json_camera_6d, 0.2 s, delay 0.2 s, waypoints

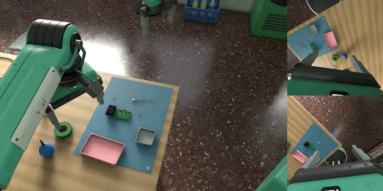R 52 -246 823, 0 66 76, 77 -49 42, 110. L -159 39 580, 0 66 76, -77 49 -42, 110. Camera 722, 0 -66 -76
{"right": {"position": [0.052, -0.246, 0.823], "rotation": [-0.640, -0.579, 0.506, 0.769, -0.485, 0.416], "gripper": 0.110}, "left": {"position": [-0.159, 0.039, 0.580], "rotation": [0.641, 0.578, -0.506, -0.768, 0.486, -0.417], "gripper": 0.110}}

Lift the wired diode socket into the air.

{"right": {"position": [0.056, -0.239, 0.823], "rotation": [-0.620, -0.590, 0.517, 0.784, -0.434, 0.444], "gripper": 0.082}, "left": {"position": [-0.155, 0.034, 0.591], "rotation": [0.641, 0.578, -0.506, -0.768, 0.486, -0.417], "gripper": 0.089}}
